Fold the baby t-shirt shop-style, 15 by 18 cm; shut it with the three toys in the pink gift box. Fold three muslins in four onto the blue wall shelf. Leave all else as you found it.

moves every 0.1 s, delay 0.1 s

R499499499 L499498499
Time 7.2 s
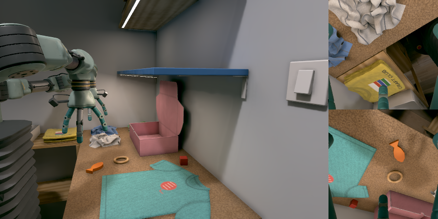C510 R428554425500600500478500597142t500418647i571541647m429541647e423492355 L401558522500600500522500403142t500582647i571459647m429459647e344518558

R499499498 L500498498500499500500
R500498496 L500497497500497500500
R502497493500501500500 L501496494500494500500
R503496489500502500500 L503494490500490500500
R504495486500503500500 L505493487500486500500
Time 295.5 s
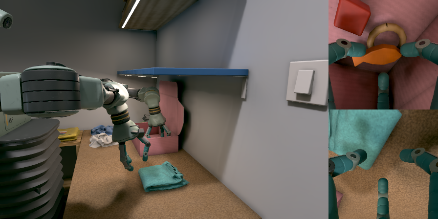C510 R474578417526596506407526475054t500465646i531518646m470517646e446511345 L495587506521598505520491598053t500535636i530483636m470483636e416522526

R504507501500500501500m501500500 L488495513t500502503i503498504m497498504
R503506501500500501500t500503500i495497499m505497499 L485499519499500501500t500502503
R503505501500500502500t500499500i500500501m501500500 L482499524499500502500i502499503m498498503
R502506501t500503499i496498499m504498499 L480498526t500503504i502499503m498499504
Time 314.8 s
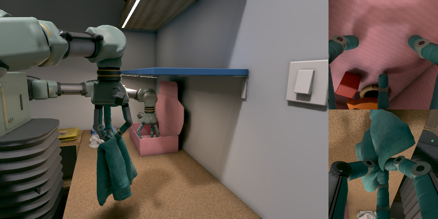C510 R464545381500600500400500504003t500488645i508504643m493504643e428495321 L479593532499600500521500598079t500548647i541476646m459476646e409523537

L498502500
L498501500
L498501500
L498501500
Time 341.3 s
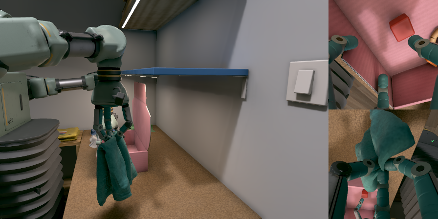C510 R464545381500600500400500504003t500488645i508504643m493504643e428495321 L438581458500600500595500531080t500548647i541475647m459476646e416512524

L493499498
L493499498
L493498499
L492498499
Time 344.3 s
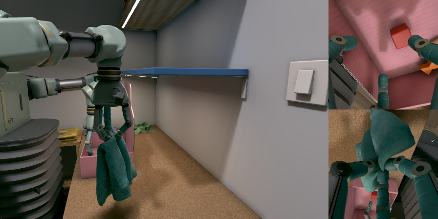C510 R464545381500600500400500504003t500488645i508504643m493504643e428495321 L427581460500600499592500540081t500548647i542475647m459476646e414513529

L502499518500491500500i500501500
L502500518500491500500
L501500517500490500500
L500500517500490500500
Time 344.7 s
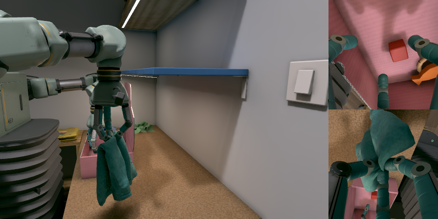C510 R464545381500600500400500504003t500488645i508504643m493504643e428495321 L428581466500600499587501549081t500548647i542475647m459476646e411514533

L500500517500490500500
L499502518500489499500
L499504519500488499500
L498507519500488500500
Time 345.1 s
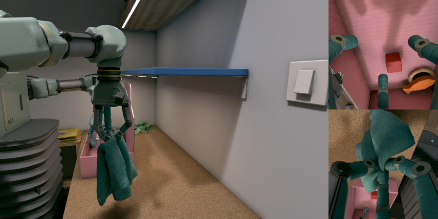C510 R464545381500600500400500504003t500488645i508504643m493504643e428495321 L429582472500600499579500561081t500548647i542475647m459476646e408515538

L498509518500488500500
L498511515500490500500
L499512511501492500500
L499514505
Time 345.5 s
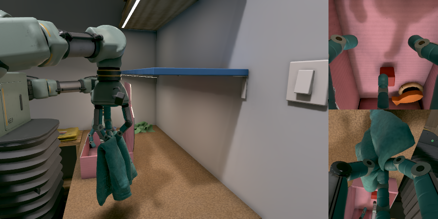C510 R464545381500600500400500504003t500488645i508504643m493504643e428495321 L429586479500600499569500572081t500548647i542475647m459476646e403518544

L500516500500498500500
L501514496
L502509493
L503504488
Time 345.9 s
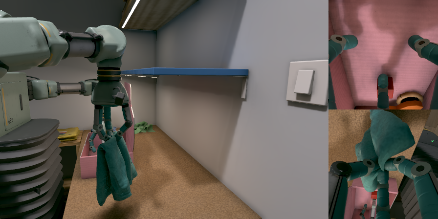C510 R464545381500600500400500504003t500488645i508504643m493504643e428495321 L429592478500600499567500574081t500548647i542475647m459476646e403522544

L504501483
L505499480
L506499478
L506499479
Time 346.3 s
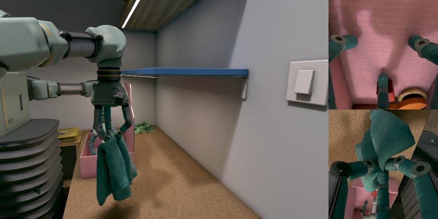C510 R464545381500600500400500504003t500488645i508504643m493504643e428495321 L431593472500600500567500574081t500548647i542475647m459476646e407524539

L505498481
L503498487
L501498493
L500496498
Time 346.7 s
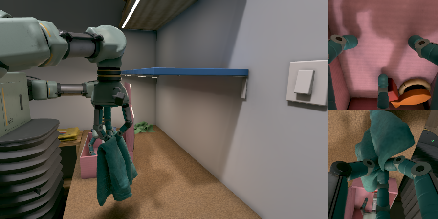C510 R464545381500600500400500504003t500488645i508504643m493504643e428495321 L433593465500600500567500574081t500548647i542475647m459476646e412524532

L499492500
L499487501
L498483503
L498480505
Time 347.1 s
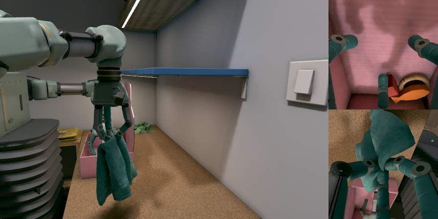C510 R464545381500600500400500504003t500488645i508504643m493504643e428495321 L433589465500600500567500574081t500548647i542475647m459476646e412522532

L497478506
L497478507
L496480507
L497485506
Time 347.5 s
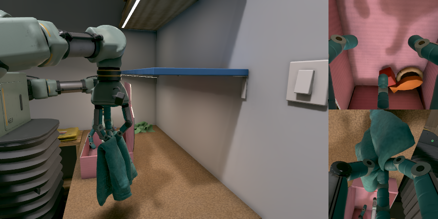C510 R464545381500600500400500504003t500488645i508504643m493504643e428495321 L433582467500600500567500574081t500548647i542475647m459476646e411518534

L498489505
L498494503
hold
hold
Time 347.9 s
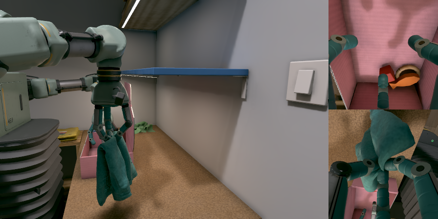C510 R464545381500600500400500504003t500488645i508504643m493504643e428495321 L432579469500600500567500574081t500548647i542475647m459476646e410515535

hold
hold
hold
L500499501
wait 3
R499497501 L498496502
R499495501500501500500 L496493505
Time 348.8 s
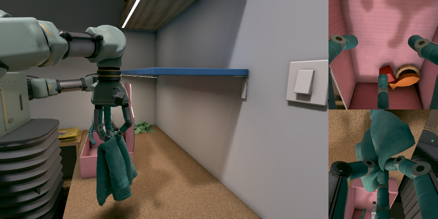C510 R464545381500600500400500504003t500488645i508504643m493504643e428495321 L432579469500600500567500574081t500548647i542475647m459476646e410515535

R498492501500503500500 L494487510500499500500
R498489501500505500500 L492481514
R498487501500507500500 L490477519500498500500
R499486501500508500500 L489475522
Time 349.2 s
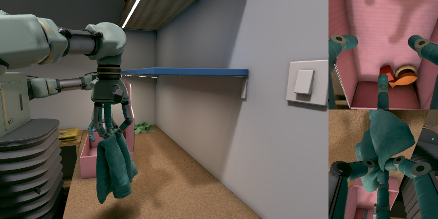C510 R464543381499600500400499507003t500488645i508504643m493504643e428494321 L431575472500600500567500575081t500548647i542475647m459476646e407512538

R499485500500509500500 L488475524500498500500
R499485500500509500500 L488476524
R498485500500509500500 L488479525500498500500
R498486501499510500500 L488481525500498500500
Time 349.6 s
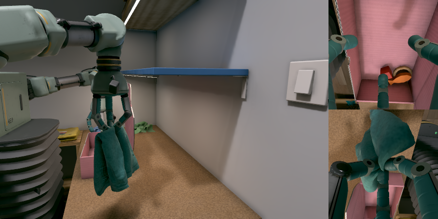C510 R464538381499600500402499518003t500488645i508504643m493504643e427491322 L427566480500600500565500576081t500548647i542475647m459476646e400506545

R498486502499511500500 L489483526500498500500
R497486504500512500500 L488485528500498500500
R495485509500513500500 L488487530500498500500
R492484515500514500500 L487489531500498500500
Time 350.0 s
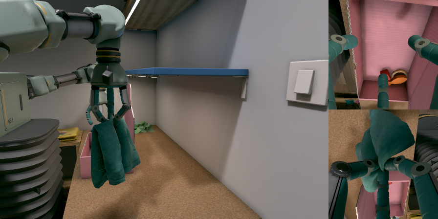C510 R464533381499600500405499532003t500488645i508504643m493504643e427489323 L423559490500600499563500578081t500548647i542475647m459476646e390503553

R488484522500515499500 L486489533500498500500
R486484527500516499500 L486490534501498500500
R484486530500516500500 L487491533501498500500
R484487532500516501500 L487492531501498500500
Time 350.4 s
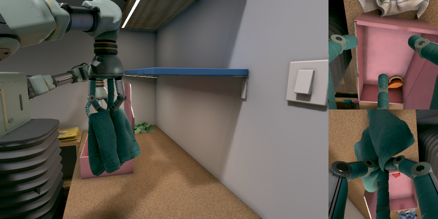C510 R461527389500600500413500550003t500488645i508504643m493504643e429486328 L418555503501600499561500580081t500548647i542475647m459476646e378502561

R485489533500516501500 L489493529500498500500
R486491533500515500500m521488484 L490494526500498500500
R486494531500513500500 L491495523500498500500
R487497530500511500500 L492496520500498500500
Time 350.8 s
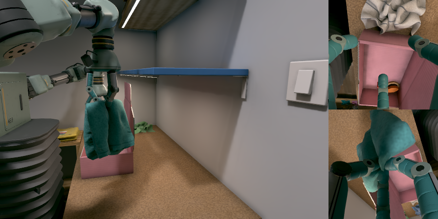C510 R455523401500600500426500567003t500488645i508503643m493504643e433483337 L414553514501600499559500581081t500548647i542475647m459476646e367502566

R488498530501510500500 L493497518500498501500
R489498530501510500500 L494497516501498500500
R490498530501510500500 L494497516501498500500
R490498531500510500500 L494497515
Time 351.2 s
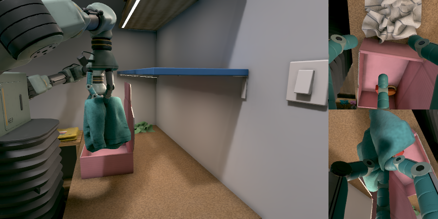C510 R451522413500600500436500577003t500488645i508503643m494504643e437482347 L412552522500600499556501583081t500548647i542475647m459476646e360503569

R489499532500509500500 L494497514500499500500
R489499533500509500500 L494497513500499500500
R489498533501508500500 L495498512500498500500
R489498533501508500500 L496498511
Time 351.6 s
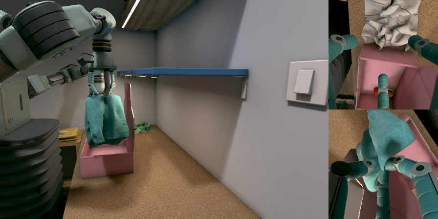C510 R447522426500600500446500584002t500488645i508503643m494504643e441481358 L410552528500600499555500584081t500548647i542475647m459476646e354504570

R490498532501507500500 L496498509
R490499532500506500500 L496498507
R490499532500505500500 L497498504501499500500
R489499532500505500500 L498498503
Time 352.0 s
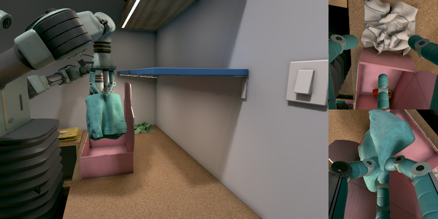C510 R443522441500600500455500589002t500488645i508503643m494504643e442481374 L408551532500600499554500584081t500548647i542475647m459476646e351505571

R489499531501505500500
R489499531501504500500 L499498501
R490499531501504500500
R490499531500504500500 L499498500
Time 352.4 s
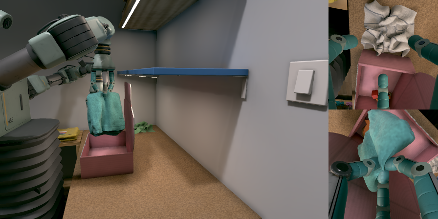C510 R440522452499600500460499592002t500488645i508503643m494504643e442481383 L408551533500600500553500585081t500548647i542475647m459476646e350505571

R490499532500503499500 L499499500
R490499532500503499500 L499499500
R490500531501503500500
R489500531501503500500 L499498500
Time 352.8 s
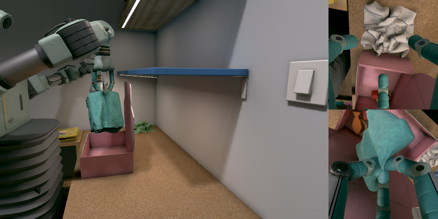C510 R436522465500600500464500593002t500488645i508503643m494504643e439480396 L408551534500600500553500585081t500548647i542475647m459476646e350505571

R490500531501503500500
R490499531
R490500531500502500500
R489500531
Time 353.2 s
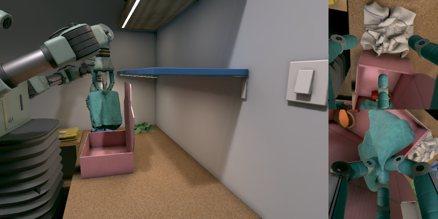C510 R433523477500600500468499595002t500488645i508503643m494504643e436480408 L408551534500600500553500585081t500548647i542475647m459476646e350505571

R490500528
R492500524501501499500
R494500517
R496499510
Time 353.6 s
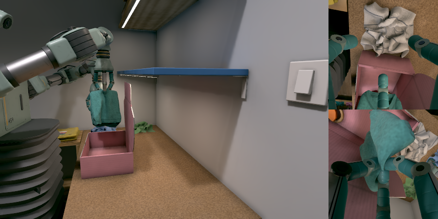C510 R430523489500600500469500595002t500488645i508503643m494504643e430480420 L408551534500600500553500585081t500548647i542475647m459476646e350505571

R497499504
hold
R499499499500500500500
hold
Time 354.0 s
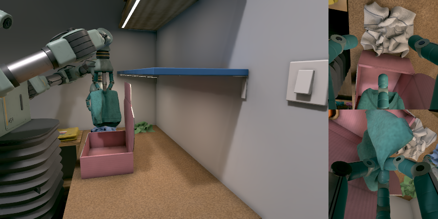C510 R429523492500600501469499595002t500488645i508503643m494504643e428480423 L408551534500600500553500585081t500548647i542475647m459476646e350505571

hold
hold
hold
hold
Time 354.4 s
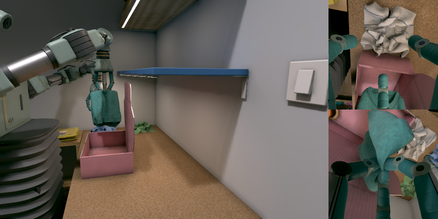C510 R429523492500600500469500595002t500488645i508503643m494504643e428480423 L408551534500600500553500585081t500548647i542475647m459476646e350505571

R499498496 L499498498
L499498497
hold
R499499498
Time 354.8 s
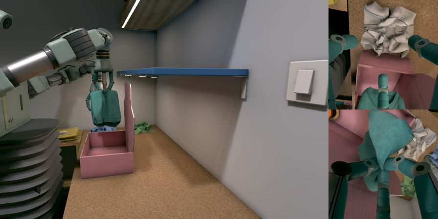C510 R429523492500600500469500595002t500488645i508503643m494504643e428480422 L408551534500600500553500585081t500548647i542475647m459476646e350505571

hold
hold
hold
hold
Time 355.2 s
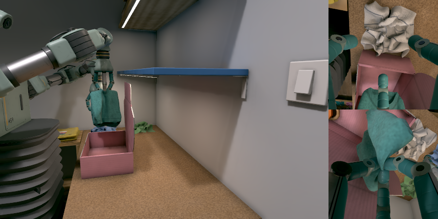C510 R429523492500600500469500595002t500488645i508503643m494504643e428480422 L408551534500600500553500585081t500548647i542475647m459476646e350505571

hold
hold
hold
hold
